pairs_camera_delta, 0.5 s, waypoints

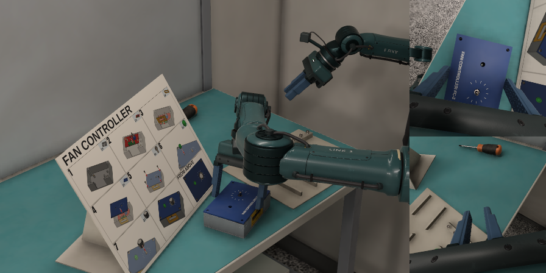R 230 -119 1845, -69 63 35, 0 -49 87, 24. L 74 137 1539, -13 97 19, -87 -21 44, 99. Base. Camera 1783, -2 -87 -49

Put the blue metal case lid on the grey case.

R: position x=+0 y=+0 z=+0 | L: position x=+1 y=+1 z=+2 rotation rx=-0.1 ry=-0.1 rz=-0.1 grip=+11 | base forward=+0 left=+0 turn_left=+0.0
